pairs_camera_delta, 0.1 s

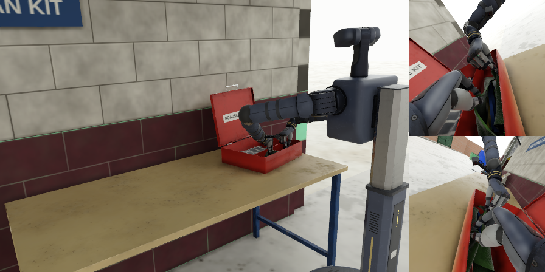R 505 74 2029, -2 100 -8, -80 -7 -59, 0, tips 15 41 125, 22 55 126, 7 45 63, -10 43 56, -22 42 51. L 401 84 1988, 27 80 54, -38 60 -70, 0, tips 15 -39 125, 17 -53 126, 6 -45 63, -10 -43 56, -22 -42 51. Base. Camera 697, -4 -97 -25

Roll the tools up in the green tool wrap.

R: position x=+0 y=+0 z=+0 grip=+1 thumb thumb_x=+2 thumb_y=+19 thumb_z=-7 index index_x=-3 index_y=-19 index_z=-8 middle middle_x=+0 middle_y=+0 middle_z=+0 ring ring_x=+0 ring_y=+0 ring_z=+0 little little_x=+0 little_y=+0 little_z=+0 | L: position x=+4 y=+5 z=-3 rotation rx=-1.6 ry=+2.3 rz=-0.5 thumb thumb_x=+2 thumb_y=-26 thumb_z=-11 index index_x=+4 index_y=+26 index_z=-12 middle middle_x=+0 middle_y=+0 middle_z=+0 ring ring_x=+0 ring_y=+0 ring_z=+0 little little_x=+1 little_y=+1 little_z=+0 | base forward=+0 left=+0 turn_left=+0.0
